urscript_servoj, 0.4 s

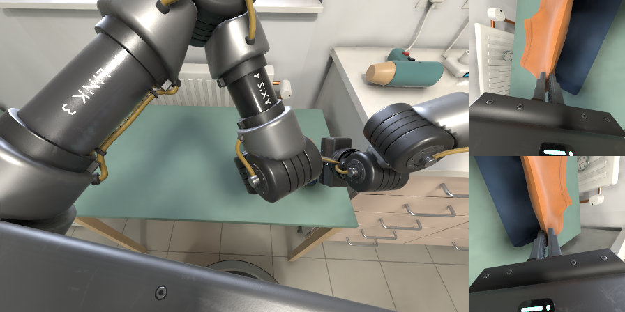R joints 106 25 -122 139 -58 -52 -88, 486 -138 106, 64 26 -72, 72 14 68, 7. L joints 116 -21 -123 126 -77 -29 157, 460 6 106, 68 -1 -73, -73 -14 -67, 7. Torso joints 576. Base. Camera 122 14 562, 57 11 -81, 19 -98 0
servoj([1.8545, 0.4353, -2.1267, 2.4297, -1.0073, -0.9007, -1.5445]) # right
rq_move(239) # right
servoj([2.0202, -0.3701, -2.1460, 2.1950, -1.3493, -0.5057, 2.7315]) # left
rq_move(240) # left
set_torso([0.576])
set_base([0.000, 0.000, 0.0000])

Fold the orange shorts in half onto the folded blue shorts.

servoj([1.8022, 0.4268, -2.1451, 2.4349, -1.0087, -0.9433, -1.5360]) # right
rq_move(240) # right
servoj([1.9625, -0.4069, -2.1640, 2.1925, -1.3839, -0.5240, 2.7940]) # left
rq_move(242) # left
set_base([0.000, 0.000, 0.0001])
